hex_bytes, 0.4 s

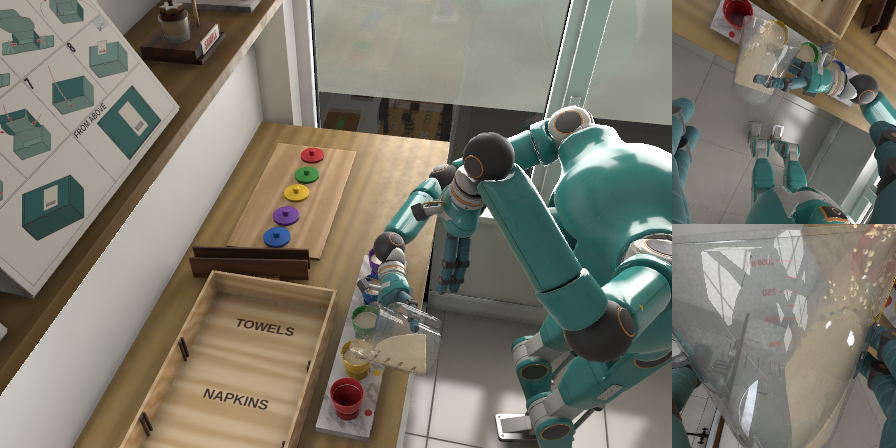R 95 1027 773, 2 14 -99, -45 89 12, 109, tips 0 -64 146, 12 64 147, -12 60 147. L 149 759 763, -22 96 19, -19 -23 95, 126, tips 0 75 145, 12 -74 147, -12 -74 147. Base. Camera 1170, -2 67 74, 100 3 0

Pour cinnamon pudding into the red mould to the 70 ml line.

8D07FDA8780080080041F800800800800800800800800800800800800800800800000800800800800800800800800800800800800
